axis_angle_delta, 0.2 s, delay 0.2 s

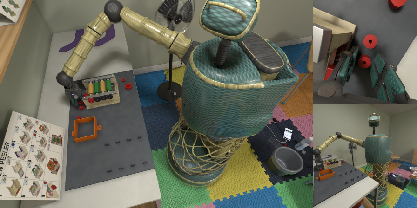R 838 -277 31, -1 1 -100, 99 12 -1, 38. Base. Camera 434 569 1012, -9 -58 -81, -98 20 -4

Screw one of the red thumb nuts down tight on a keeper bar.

position: -0.1 0.0 0.1; rotation: 0.39 -0.92 0.03 0.1; gripper: 1.2
base: 0.0 0.0 0.0
